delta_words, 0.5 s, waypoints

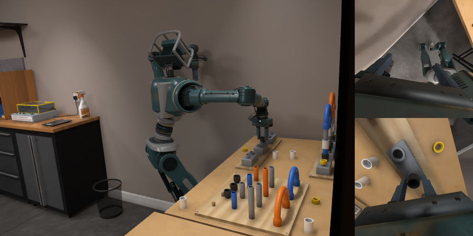R 463 514 1682, 0 100 0, -65 0 76, 39. L 116 173 2141, 0 100 -1, 7 -1 -100, 110. Base. Camera 585, -2 21 98, 100 8 0

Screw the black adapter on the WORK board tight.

R up 1 ccw 1 close 39 L away 1 tipaway 0 B500500500
